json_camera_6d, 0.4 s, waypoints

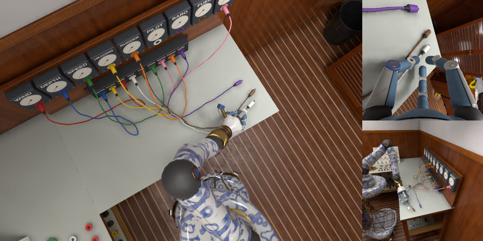R 255 -29 1150, 58 -47 67, 82 32 -48, 16, tips 0 -16 147, 13 8 146, -14 8 146. Base. Camera 2018, 0 -18 -98
{"arm": {"position": [0.255, -0.029, 1.150], "rotation": [-0.019, -0.822, -0.569, 0.816, 0.316, -0.484], "gripper": 0.016, "thumb": [0.000, -0.016, 0.147], "index": [0.013, 0.008, 0.146], "middle": [-0.014, 0.008, 0.146]}, "base": [0.000, 0.000, 0.000]}

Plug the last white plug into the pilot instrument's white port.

{"arm": {"position": [0.268, -0.043, 1.164], "rotation": [-0.013, -0.822, -0.569, 0.813, 0.323, -0.485], "gripper": 0.016, "thumb": [0.000, -0.017, 0.147], "index": [0.013, 0.008, 0.146], "middle": [-0.014, 0.008, 0.146]}, "base": [0.000, 0.000, 0.000]}
